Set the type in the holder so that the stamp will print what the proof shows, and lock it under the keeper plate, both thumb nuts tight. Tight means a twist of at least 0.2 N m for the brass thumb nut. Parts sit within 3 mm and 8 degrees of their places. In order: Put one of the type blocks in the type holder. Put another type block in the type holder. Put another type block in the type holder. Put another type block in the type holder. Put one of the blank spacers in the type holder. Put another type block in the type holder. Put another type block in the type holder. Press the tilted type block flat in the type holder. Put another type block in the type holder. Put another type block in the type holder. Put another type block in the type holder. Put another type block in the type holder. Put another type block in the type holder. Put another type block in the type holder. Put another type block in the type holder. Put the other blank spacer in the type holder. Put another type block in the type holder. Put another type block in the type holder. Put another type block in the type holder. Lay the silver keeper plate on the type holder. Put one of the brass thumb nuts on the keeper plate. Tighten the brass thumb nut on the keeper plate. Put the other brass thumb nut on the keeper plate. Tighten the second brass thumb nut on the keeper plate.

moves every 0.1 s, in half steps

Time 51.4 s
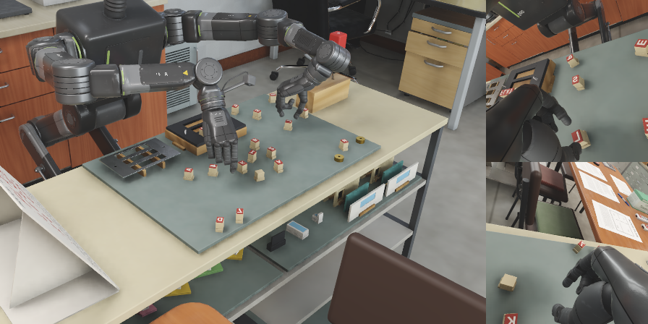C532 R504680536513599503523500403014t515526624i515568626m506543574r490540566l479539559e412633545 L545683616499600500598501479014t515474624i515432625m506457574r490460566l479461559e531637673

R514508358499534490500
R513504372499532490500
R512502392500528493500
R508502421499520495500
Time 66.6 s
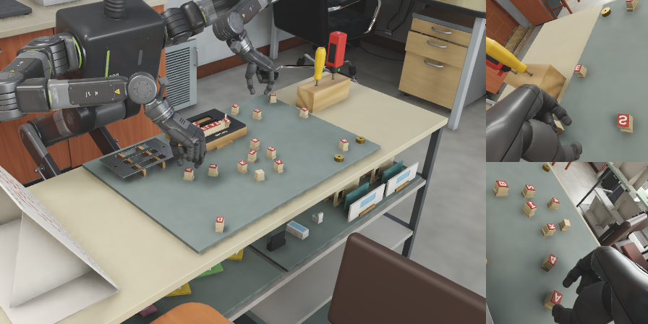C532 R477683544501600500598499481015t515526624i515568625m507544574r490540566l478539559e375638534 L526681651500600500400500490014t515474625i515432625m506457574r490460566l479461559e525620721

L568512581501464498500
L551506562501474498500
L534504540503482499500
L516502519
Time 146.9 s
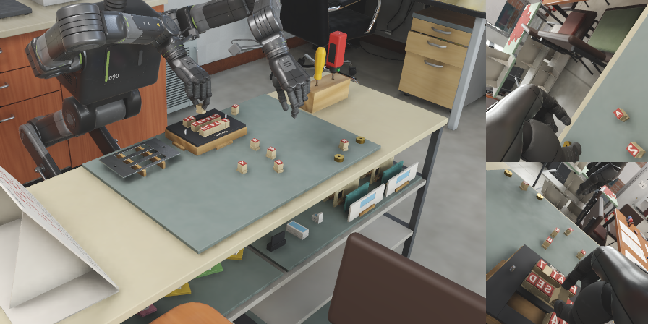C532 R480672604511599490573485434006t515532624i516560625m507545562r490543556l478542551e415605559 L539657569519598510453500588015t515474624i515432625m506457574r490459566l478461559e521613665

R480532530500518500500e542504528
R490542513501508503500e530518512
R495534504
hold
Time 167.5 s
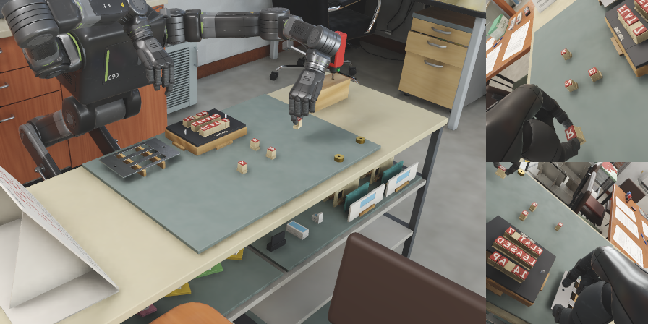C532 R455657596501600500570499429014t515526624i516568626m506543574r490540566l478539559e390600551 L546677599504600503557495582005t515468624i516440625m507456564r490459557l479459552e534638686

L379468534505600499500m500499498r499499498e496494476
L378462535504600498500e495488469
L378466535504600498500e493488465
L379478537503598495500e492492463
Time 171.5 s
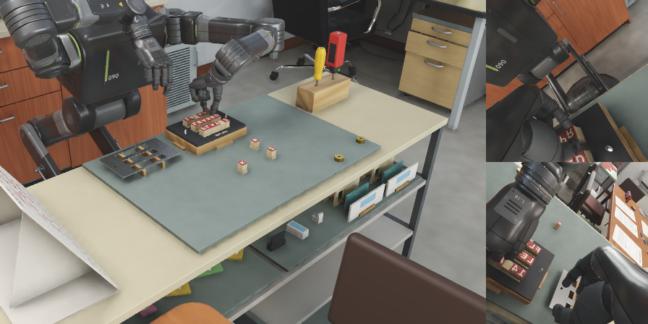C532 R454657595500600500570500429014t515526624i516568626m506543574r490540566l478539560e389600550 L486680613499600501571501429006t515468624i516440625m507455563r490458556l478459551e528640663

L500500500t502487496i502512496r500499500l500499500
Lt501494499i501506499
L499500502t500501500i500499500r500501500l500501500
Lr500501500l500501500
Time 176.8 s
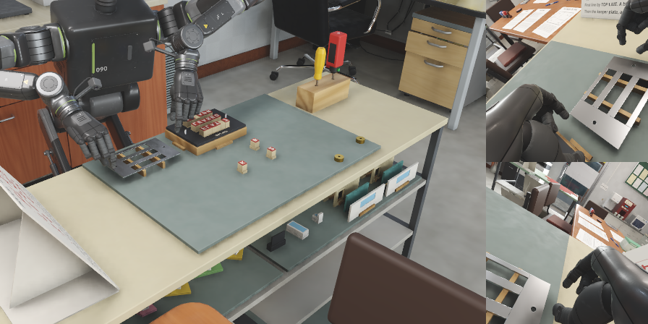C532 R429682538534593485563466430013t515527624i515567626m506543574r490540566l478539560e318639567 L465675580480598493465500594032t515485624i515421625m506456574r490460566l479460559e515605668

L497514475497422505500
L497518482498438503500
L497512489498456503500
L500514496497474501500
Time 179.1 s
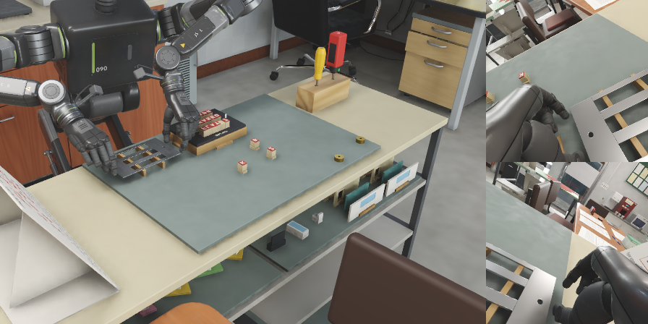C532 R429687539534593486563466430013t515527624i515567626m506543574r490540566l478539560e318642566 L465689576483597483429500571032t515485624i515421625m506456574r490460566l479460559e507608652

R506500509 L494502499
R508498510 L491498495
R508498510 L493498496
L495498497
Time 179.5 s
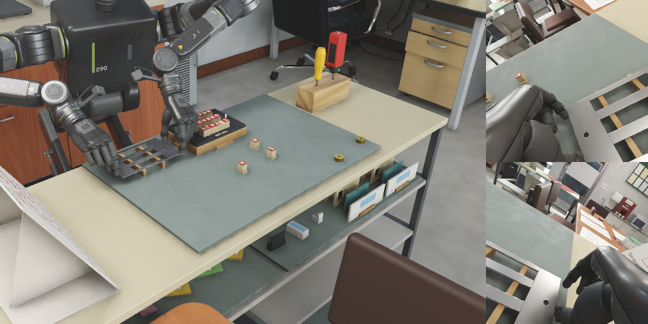C532 R430688540534593485563466430013t513527624i515567626m506543574r490540566l478539560e320642566 L464689575483597483429500571032t514485624i515421625m506456574r490460566l479460559e506608651

hold
Rt503499501 Lt502501501
Rt504499501 Lt503501501
hold
R502494504t505500501 L499494502t504501500
R502486504 L499486502
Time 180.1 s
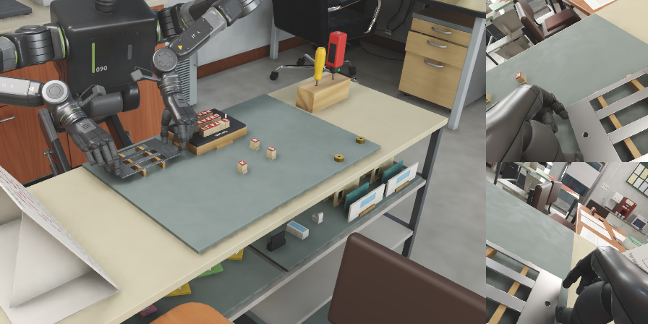C532 R431687540534593485563466430013t512527624i515567626m506543574r490540566l478539560e320642566 L464689574483597483429500571032t513486625i515421625m506456574r490460566l479460559e506608650

R502472504t506500501 L497472501e495482509
R502456504t506500500e502478501 L497456501t504500500e493474515
R503446507t507501500e502472501 L500446504e497474520
R507444511t507501499e506474501 L503444507e502476524
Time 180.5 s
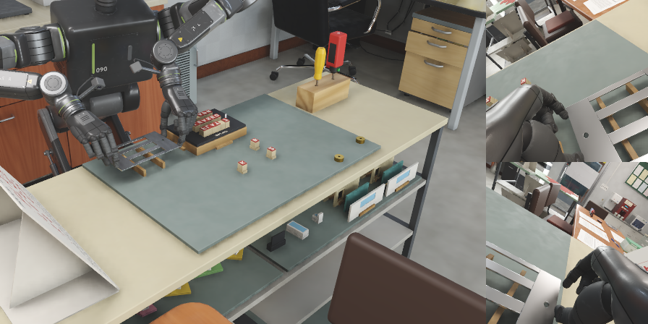C532 R430681540534593485563466430014t513526625i515567626m506543574r490540566l478539560e319638566 L464682575483597483429500571032t514486624i515421625m506456574r490460566l479460559e505604653

R516456517e512480496 L511456513t505500500i501500500
R525476525t507501500 L520474521
R540490538t507501500 L533490534
R556496555 L550496549
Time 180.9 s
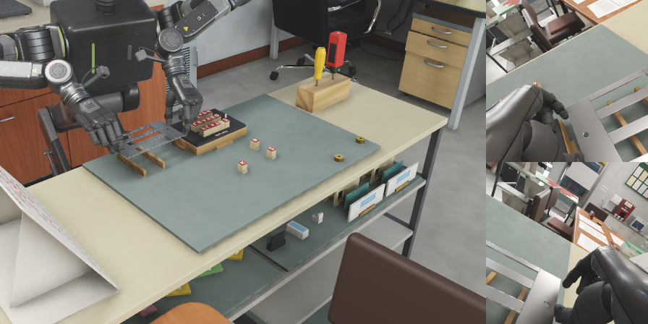C532 R435675544534593485563466430013t514527624i515567626m506543574r490540566l478539560e323635565 L468677579483597483429500571032t514486624i515421625m506456574r490460566l479460559e508602660

R569496568t507501500 L563496562e549506574
R575496576e590482471 L571496572e551508590
R580496579t508501500e603480474 L574496575t505501500e550514598
R580496579e610484478 L573498577e554536603
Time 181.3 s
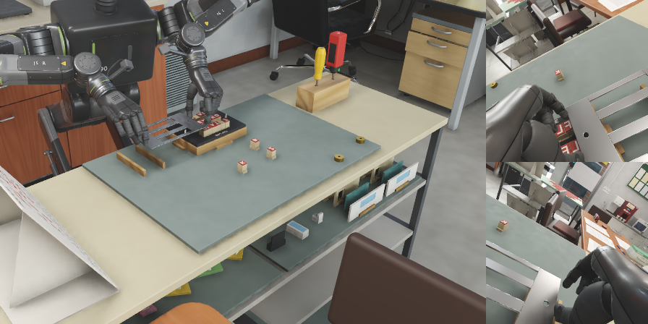C532 R448675557534593485563466430013t514527624i515567626m506543574r490540566l478539560e340632559 L482677592483597483429500571032t514486624i515421625m506456574r490460566l479460559e518604678

R580496579e614486485 L574496575e554554608
R582498580e617488492 L574498575t505500501i501501500e551570613
R577496577e614488501 L569498570t505500501e538572610
R568498569e602492506 L561498565
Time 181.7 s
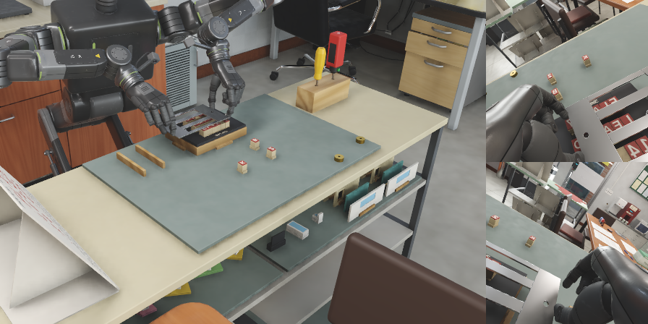C532 R463675572533593485563466430013t515527624i515567626m506543574r490540566l478539560e362630558 L496677607483597483429500571032t515486625i515421625m506456574r490460566l479460559e528616700

R553500556e581494509 L547500550
R537508539 L530508535
R522510525 L515510518
R511508513 L503508507t506500500
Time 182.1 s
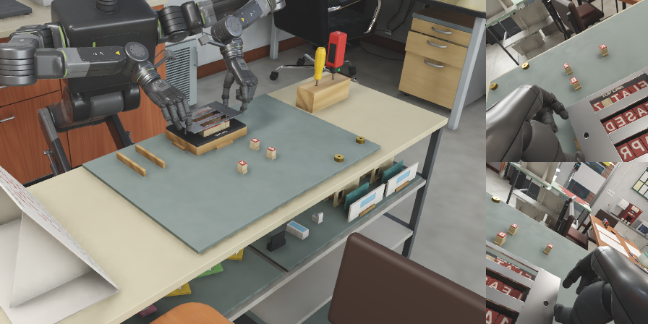C532 R471677580533593485563466430013t515527624i515567626m506543574r490540566l478539560e374630560 L504679615483597483429500571032t515486625i515421625m506456574r490460566l479460559e529624712

Rt508500500 Li501500501
R501496505501498498500
hold
Li501500500
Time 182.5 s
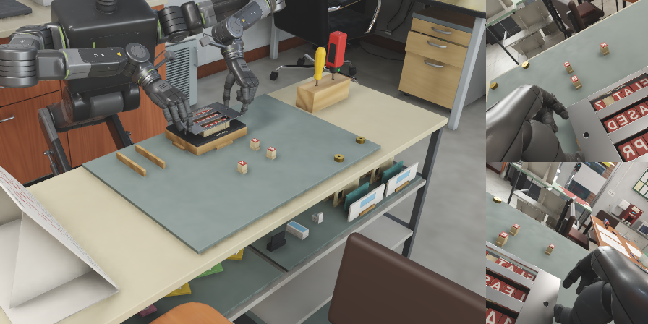C532 R472677580534593485563466431014t514526624i515567626m506543574r490540566l478539560e374630560 L505679615483597483429500571032t515486625i515421626m506456574r490460566l479460559e529624713

hold
R500498504t509501500
Rt509502500 L492496498t506500499
R498498503 Li501500499
R498500503499502497500 L492496498498500499500
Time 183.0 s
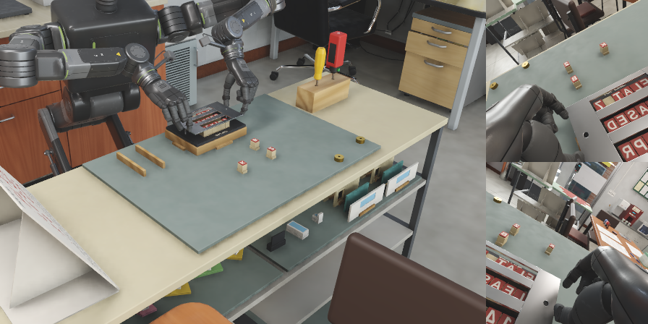C532 R471677580534593485563466431013t515527624i515567626m506543574r490540566l478539560e374630560 L505679615483597483429500571032t515486624i515421625m506456574r490460566l479460559e529624713

L492500498t506500500
R500504504501500498500 L491504499
R501508505 L493506500
R501512505 L494508499t506500501
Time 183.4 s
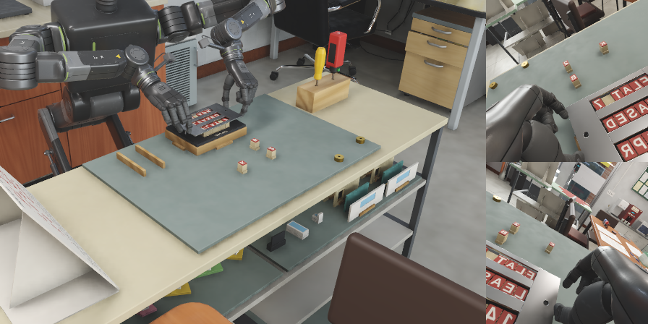C532 R471679580534593485563466430013t515527624i515567626m506543574r490540566l478539560e374631559 L504680615484597483429501571032t515486624i515421625m506456574r490460566l479460559e529624712

R501512505 L494512499
R500512504 L494512499i501500501
R500510504 L494510499
R501506505t508500500 L494506499i500500501
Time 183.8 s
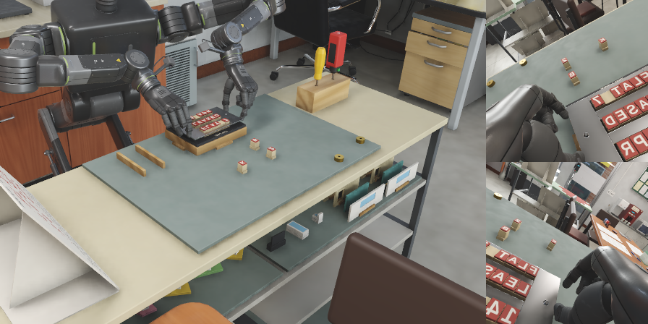C532 R471681580534593485563465430013t515527624i515567626m506543574r490540566l478539560e374633559 L504683615484597483429500571032t515486624i515420626m506456574r490460566l479460559e530625712

hold
hold
R501500503 L496498500
R499500502 L497498501i501501500
R497500501t508499500 L497498501
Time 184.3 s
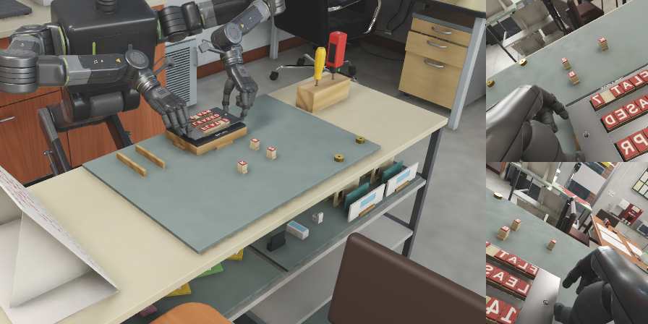C532 R471681580534593485563466430012t516528624i515567626m506543574r490540566l478539560e374634559 L504683615484597483430501571032t516486624i515421626m506456574r490460566l479460559e530626712

R497500501 L499498502
R496500500t507498500 L498498503t504499500
R496498500 L500496504i500500499
R494490499t505498501 L500488504
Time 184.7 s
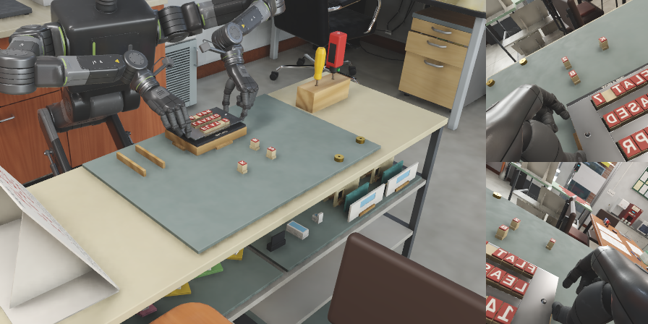C532 R470682579534593485563466430013t519527624i515567626m506543574r490540566l478539560e373634559 L505683616483597483430500571032t517486625i516422626m506456574r490460566l479460559e530626713

R494476499t503498501e495482501 L501474505e500506507
R496454500t501499501e491468504 L501452505t501500500e498504508
R496440500t499500500e491464506 L502440504t498500500
R496454500t495501500 L499454502t496500500
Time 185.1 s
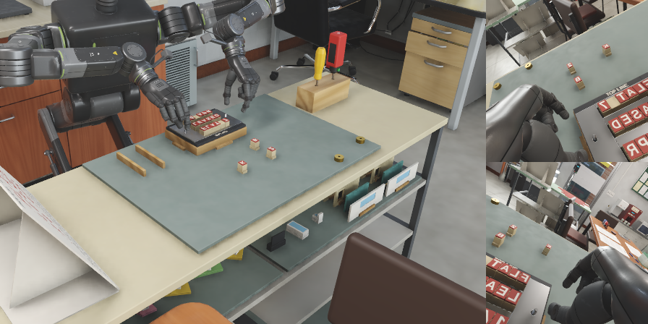C532 R470674579535593485563465430015t521525625i515567626m506543574r490540566l478539560e371629559 L506676617483597482429501571031t519485625i515421625m506456574r490460566l479460559e529627715

R496478500t495501500
hold
L498498499
hold
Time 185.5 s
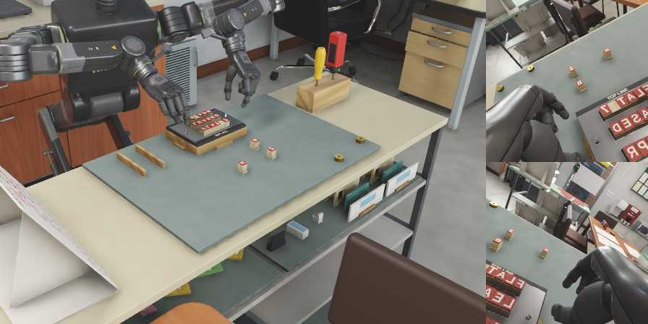C532 R470672579535593485563466430014t516526625i515567626m506543574r490540566l478539560e371627560 L506674617483597483429500571031t516485625i515421625m506456574r490460566l479460559e529626715

R497498501
hold
R494498499 L496496500
R494498499
hold
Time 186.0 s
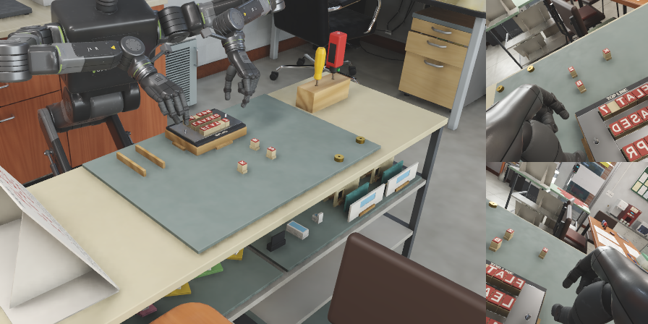C532 R469672579535593485563466430014t516526625i515567626m506543574r490540566l478539560e370627560 L505673617483597483429501571031t516485625i515421625m506456574r490460566l479460559e529625715

hold
R492474486502502504500t499499500i500501500 L517502487504502498500t500497500i500502501
R484446469504506509500t499495500i500505500 L541506471507504493500t500498500
R476414448508510514500e465446511 L569510453513506487500t500492499i500507500m500500499r500500499l500500499
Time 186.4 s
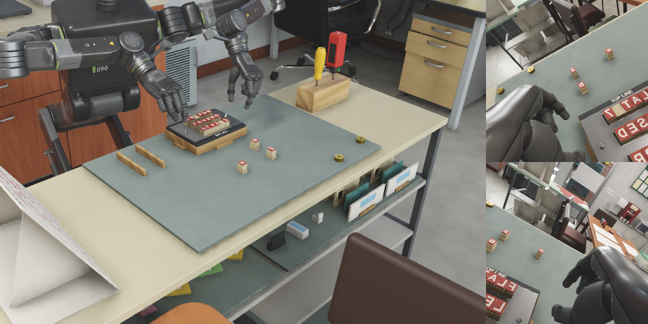C532 R468667576532594486563468429016t515525625i515568626m506543574r490540566l478539560e368625560 L509674614485598485430500572029t516484625i515422626m506456574r490460566l479460559e529625713

R470396435510512518500t500496499 L586514440515508483500t499497500i499503500m500501500r500500501l500501500
R468380426511512521500t500499499 L597516433517508480500t500494499i500506499m500500499r500500499e500482430
R468378426511512521500 L600518432515508479500t500501500i500499500m500500501r500500501l500500501e496480425
R466376425511512521500 L603516431515508479500t500501500i500499500
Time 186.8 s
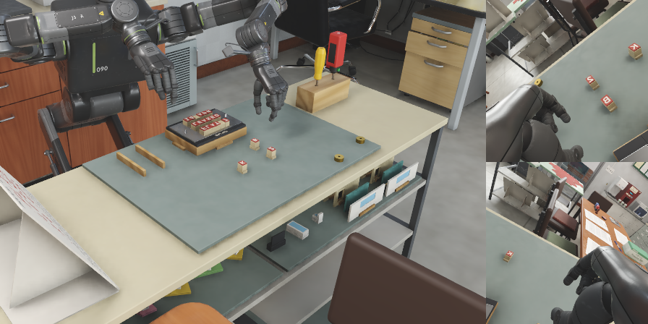C532 R462645562517598491560482422021t515522624i515572626m506543574r490540566l478539560e362613564 L529678602496600498435500576021t515478624i515428625m506457574r490460566l479461559e529621700

R465380427513510522500 L603518431515510479500
R468388434512508519500 L604516430515510479500
R473404444509508515500 L603514431514510478500e484504411
R479430457507506511500 L603506431515510476500
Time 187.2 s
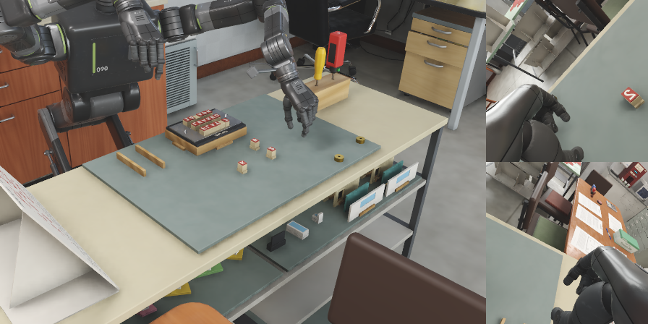C532 R456623548504600498556497417021t515522624i515572626m506543574r490540566l478539560e366605568 L551682589510599509440499580024t515480624i515426625m506457575r490460566l478461560e528622683

R484452472504504509500 L602500433513508475500
R491476488 L590498438511508478500
L577500446509508482500
L556514462507506485500
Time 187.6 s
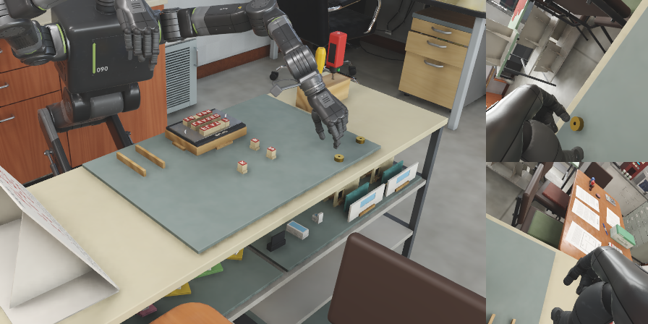C532 R454617544500600500555501416021t515522624i515572626m506543574r490540566l478539560e369602570 L571682576524596517445499583024t515480624i515425625m506457575r490460566l478461560e523627664

L538528476505504489500
L516524489
hold
hold
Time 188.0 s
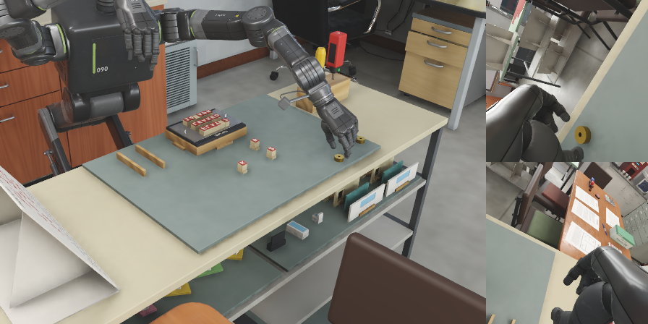C532 R454617544500600500555500416021t515522624i515572626m506543574r490540566l478539560e369602570 L576687573528594519446499584024t515480624i515425625m506457575r490460566l478461560e521631658

hold
hold
L501514503t500495500i500506500
L501530503t500489500i500511500
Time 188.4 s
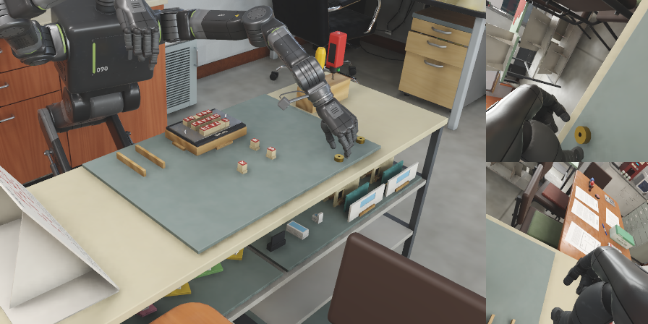C532 R454617544500600500555500416021t515522624i515572626m506543574r490540566l478539560e368602570 L576687573529594518446500584023t515479624i515426625m506457575r490460566l478461560e521632658

L501528503t500498500i500502500
L499512502t500493499i500507499m500500498r500500498l501500499
Lt500502500i500505500m500500499r500500499l501500500
L496498502t500497499i500505499
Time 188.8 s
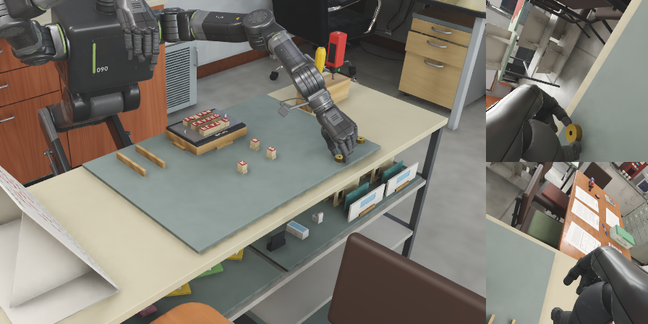C532 R454617544500600500555500416021t515522624i515572626m506543574r490540566l478539560e369602570 L577692573529594518446500584012t515473624i515435625m506457573r490460565l479461559e522634658

R497498501 Lt500493499i501508498m500500498r500500498l500500498
L496494502i501506498m500500497r500500497e495494492
L498468503i501507498m500500497l501500497
L496444502t501493498i501508498m500500497r500500497l501499497
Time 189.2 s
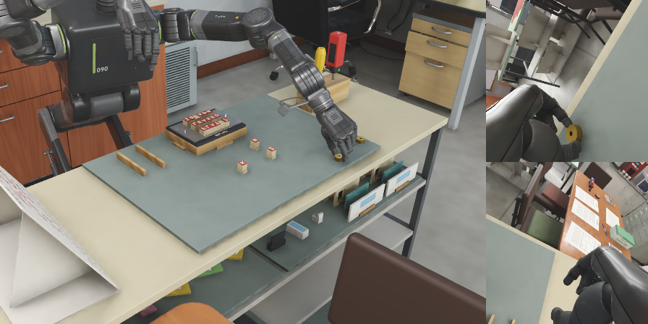C532 R454618544500600500555500416021t515522624i515572626m506543574r490540566l478539560e369602570 L577690573529594519446500584010t515472624i515436625m506457571r490460563l479461557e521632658

L484444504500494500500t501492498m500500497r500500497
L464464506500488500500m500500497l500500498
L436482508500480500500t500491498i501509498m500500497r500500497l500500498
L414492511500472500500m500500497l500500498
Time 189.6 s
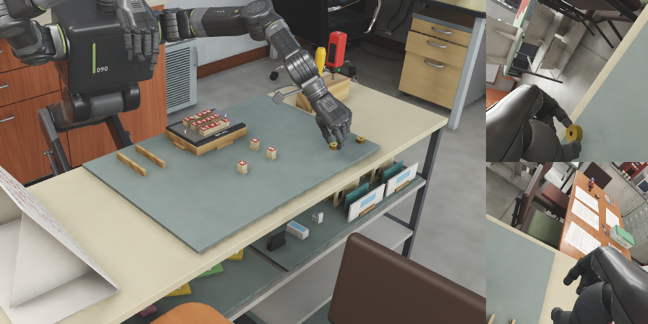C532 R454617544500600500555500416021t515522624i515572626m506543574r490540566l478539560e369602570 L570682574527594520440500580010t515471624i515437625m506456567r490460560l479460554e521626660

L390494515501464498500t501490498i502511497m500500497r500499497l500499498
L377490517501458498500t501488497i502512496m500500497l500499498e481478481
L373486516502456501500t501486496i502514495m500499498e473478472
L369486516502456501500i502514495r500499499l500499499e463474461
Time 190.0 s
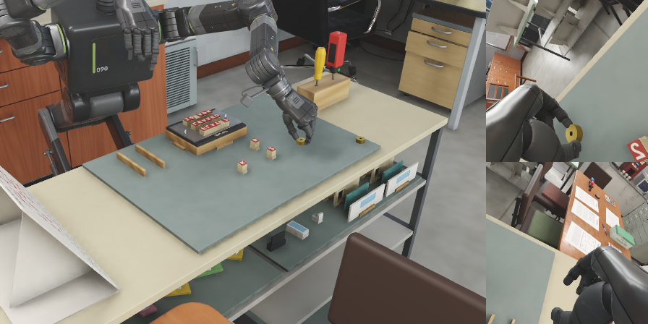C532 R454617544500600500555500416021t515522624i515572626m506543574r490540566l478539560e369602570 L547681577521594527421500561010t515471624i515437625m506456563r490459557l478459552e518620658

L370484517502456501500t501485496m500499499e457474455
L370486517502456501500r499499499e454482449
L370484517502456501500e447482449
L369484519502456501500e438478448
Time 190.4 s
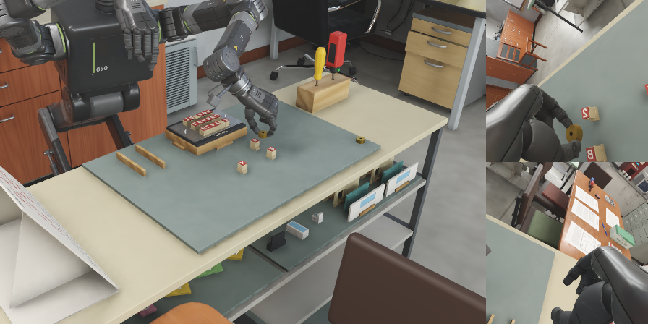C532 R454617544500600500555500416021t515522624i515572626m506543574r490540566l478539560e368602570 L521678580512594531406501535010t515471624i515437625m507455562r490458556l478458551e509615650

Re502500501 L366480519502456501500e434480450
L369480519502456501500e435488449
L370478517501456503500e438494453
L373492521501456503500e436502452
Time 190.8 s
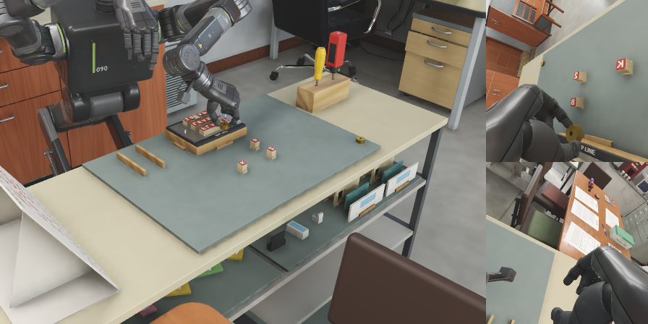C532 R454617544500600500555500416021t515522624i515572626m506543574r490540566l478539560e368601571 L495675583502594533400501505010t515471624i515437625m507455562r490458556l478458551e497611641

L384496518503460502500e432496458
L400492514503466502500e436494466
L425490511501476503500e460500478
L450498509501484503500e483516482
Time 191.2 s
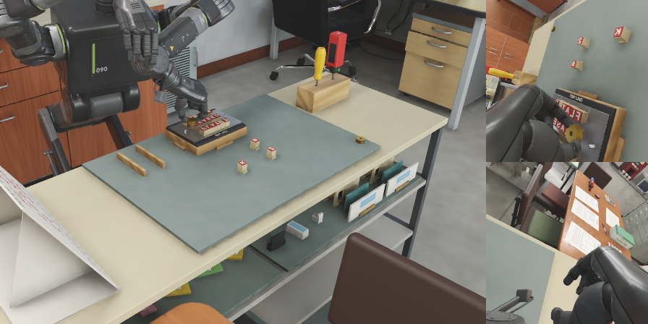C532 R454617544500600500555500416021t515522624i515572626m506543574r490540566l478539560e368602570 L475674586494594533402501481010t515471624i515437625m507455562r490458556l478458551e486610634

L475516506e496526484
L493532503e504530486
L499528502
hold
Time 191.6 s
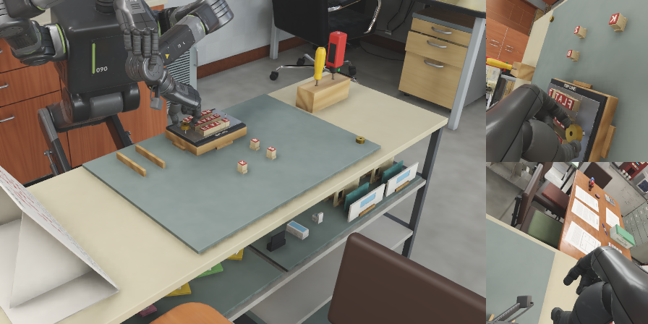C532 R454618544500600500555500416021t515522624i515572626m506543574r490540566l478539560e368602570 L471679586492594534402500478010t515471624i515437625m507455562r490458556l478458551e486614632

hold
hold
hold
hold
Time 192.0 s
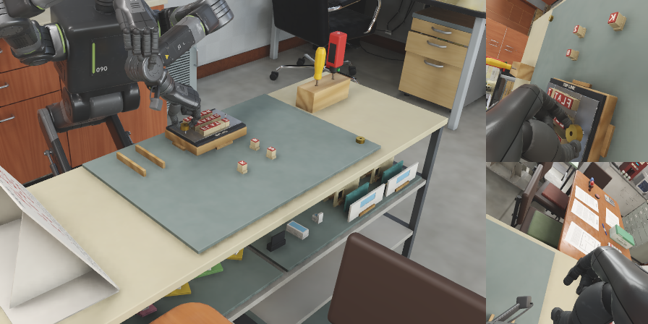C532 R454617544500600500555500416021t515522624i515572626m506543574r490540566l478539560e368602570 L471679586492594534402500478010t515471624i515437625m507455562r490458556l478458551e486614632

hold
L503498502
L504498505
hold
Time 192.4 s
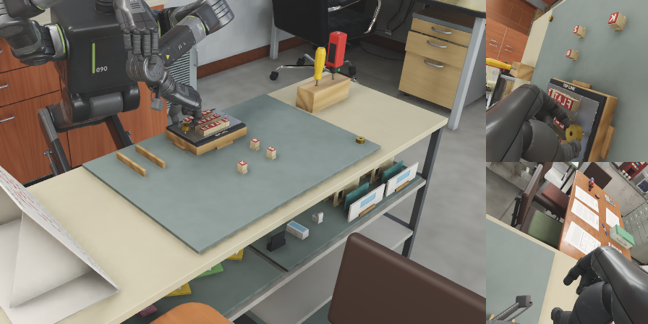C532 R454617544500600500555500416021t515522624i515572626m506543574r490540566l478539560e368602570 L472679586492594534402500478010t515471624i515437625m507455562r490458556l478458551e486614632

L501498503
hold
hold
L501500503
hold
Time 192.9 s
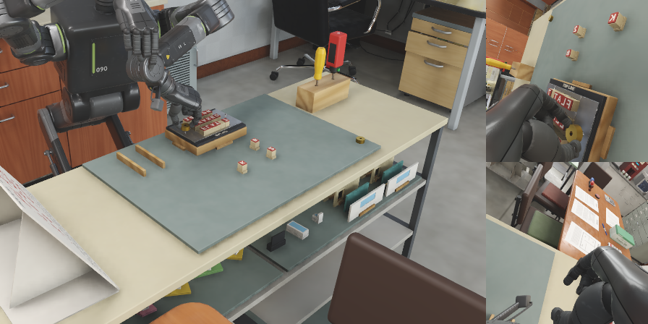C532 R454617544500600500555500416021t515522624i515572626m506543574r490540566l478539560e368602570 L472679586492594534402500478010t515471624i515437625m507455562r490458556l478458551e487614632

L500504504
L500506504
L501508503
L502508501
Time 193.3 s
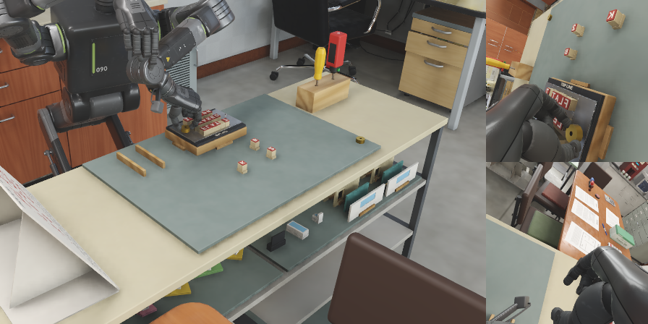C532 R454617544500600500555500416021t515522624i515572626m506543574r490540566l478539560e368602570 L472681586492594534402500478010t515471624i515437625m507455562r490458556l478458551e487615632

L501506503
L499504502
L499502502
hold
L501498503
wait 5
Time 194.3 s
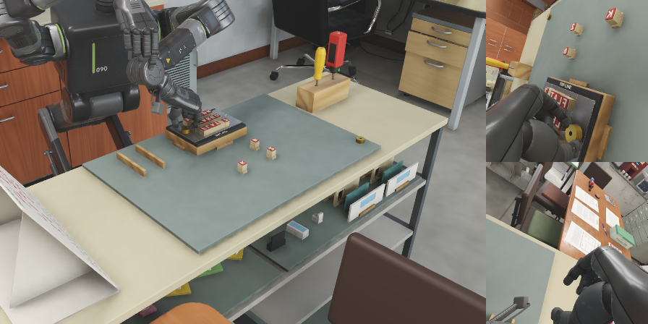C532 R454617544500600500555500416021t515522624i515572626m506543574r490540566l478539560e368602570 L472681586492594534402500478010t515471624i515437625m507455562r490458556l478458551e487616632

L497498501500548500500t502483495i502515495r500499500e493468512
L495498501500598500500t502482494i503517495
L493498503500624500500t503481494i503517494e528452543
L492498505500626500500
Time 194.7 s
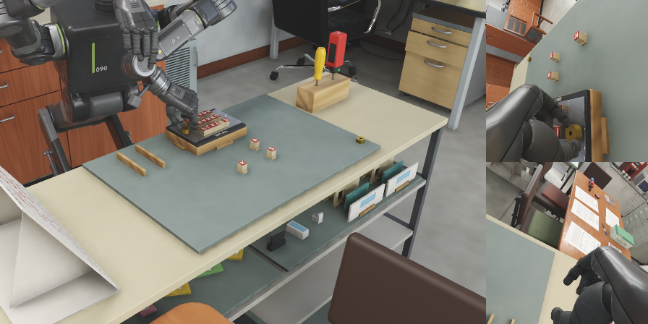C532 R454617544500600500555500416021t515522624i515572626m506543574r490540566l478539560e368602570 L472681586511594533405500531009t515470624i515437625m507455562r490457556l478458551e489608637

L494498506497626501500t502482494i503518494
L494498506499626502500
L495498509499628502500
L497500510500624500500e595518591
